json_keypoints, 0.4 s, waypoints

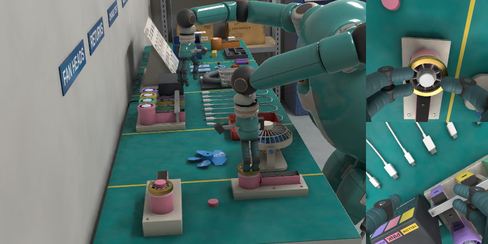R 508 -298 115, -1 0 -100, 50 87 0, 70, tips 0 -44 144, 12 43 145, -12 43 145. L 381 420 74, -2 -5 -100, 1 -100 5, 32, tips 0 25 130, 12 -24 131, -12 -24 131. Base. Camera 540 1657 661, 0 -94 -34, -100 2 -6
{"right": {"points": [509.1, -298.4, 234.9, 486.0, -337.3, 115.1, 530.6, -259.5, 114.8], "thumb": [0.0, -43.6, 143.6], "index": [11.5, 43.2, 144.9], "middle": [-11.5, 43.1, 145.4]}, "left": {"points": [383.6, 426.3, 193.7, 381.7, 393.9, 75.3, 381.3, 445.6, 72.5], "thumb": [0.0, 25.2, 129.9], "index": [11.5, -23.7, 130.6], "middle": [-11.5, -23.6, 130.8]}, "base": [0.0, 0.0, 0.000]}

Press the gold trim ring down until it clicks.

{"right": {"points": [509.1, -298.4, 234.9, 486.2, -337.0, 115.0, 530.5, -259.7, 114.7], "thumb": [0.0, -43.3, 144.0], "index": [11.5, 43.1, 145.0], "middle": [-11.5, 43.0, 145.4]}, "left": {"points": [383.3, 425.7, 180.1, 381.5, 393.6, 61.7, 381.1, 444.8, 58.9], "thumb": [0.0, 25.0, 129.9], "index": [11.5, -23.9, 131.1], "middle": [-11.5, -23.7, 131.2]}}
